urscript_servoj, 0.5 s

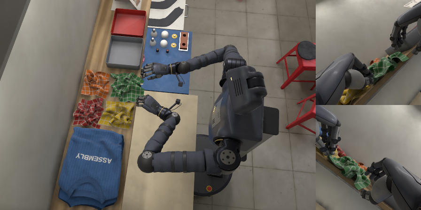R joints -8 50 -14 129 -15 -23 58, 514 -220 442, 73 22 -64, 61 22 76, 37, tips 13 20 124, 23 73 126, 4 70 125, -13 72 122, -28 71 109. L joints 84 14 -120 117 -19 -86 112, 513 -75 445, 72 -27 -65, -59 28 -76, 0, tips 14 -40 125, 20 -51 126, 3 -51 126, -12 -47 122, -28 -49 110. Torso joints 931. Base. Camera 323 505 1784, 6 -39 -92, -98 -19 1
servoj([-0.1390, 0.8782, -0.2446, 2.2486, -0.2557, -0.4005, 1.0080]) # right
rq_move(157) # right
set_thumb([0.013, 0.020, 0.124]) # right
set_index([0.023, 0.073, 0.126]) # right
set_middle([0.004, 0.070, 0.125]) # right
set_ring([-0.013, 0.072, 0.122]) # right
set_little([-0.028, 0.071, 0.109]) # right
servoj([1.4712, 0.2454, -2.0983, 2.0438, -0.3353, -1.4988, 1.9605]) # left
rq_move(255) # left
set_thumb([0.014, -0.040, 0.125]) # left
set_index([0.020, -0.051, 0.126]) # left
set_middle([0.003, -0.051, 0.126]) # left
set_ring([-0.012, -0.047, 0.122]) # left
set_little([-0.028, -0.049, 0.110]) # left
set_torso([0.931])
set_base([0.000, 0.000, 0.0000])

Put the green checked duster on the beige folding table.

servoj([-0.1639, 0.8411, -0.2443, 2.2154, -0.2859, -0.3439, 0.9991]) # right
rq_move(156) # right
set_thumb([0.015, 0.021, 0.124]) # right
set_index([0.021, 0.074, 0.126]) # right
set_middle([0.004, 0.073, 0.126]) # right
set_little([-0.027, 0.075, 0.109]) # right
set_thumb([0.018, -0.066, 0.115]) # left
set_index([0.019, -0.036, 0.120]) # left
set_middle([0.004, -0.045, 0.123]) # left
set_ring([-0.012, -0.048, 0.122]) # left
